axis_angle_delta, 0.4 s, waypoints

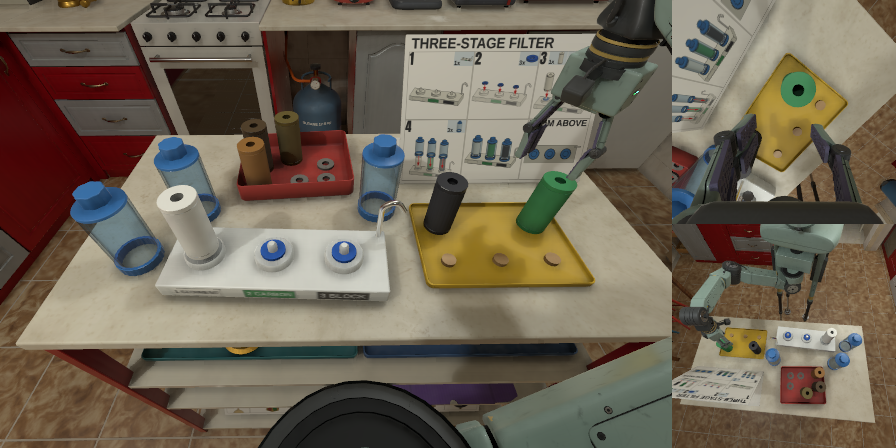R 710 -230 176, 0 1 -100, -65 -76 0, 68. Base. Head 13 48. Camera 233 17 473, 65 15 -74, 22 -98 0

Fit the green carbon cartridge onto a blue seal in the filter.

position: 1.9 -4.4 -2.3; rotation: -0.85 -0.52 -0.03 0.6
head: -0.2 -0.1
